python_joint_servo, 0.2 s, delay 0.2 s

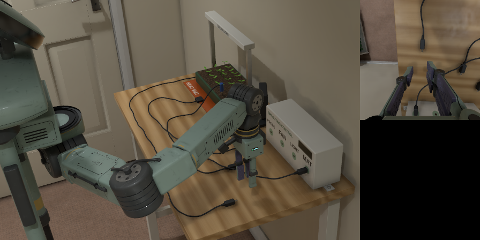R joints 76 102 -80 103 -76 97 -152, 676 -185 902, 1 0 -100, -4 100 0, 32. Torso joints 595. Camera 208 -1187 1811, 24 81 -54, 94 -34 -9
arm.servo_j([1.320, 1.784, -1.390, 1.803, -1.330, 1.686, -2.660])
arm.gripper.move(0.032)
torso.move(0.595)

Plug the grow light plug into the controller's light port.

arm.servo_j([1.474, 1.746, -1.374, 2.019, -1.325, 1.666, -2.610])
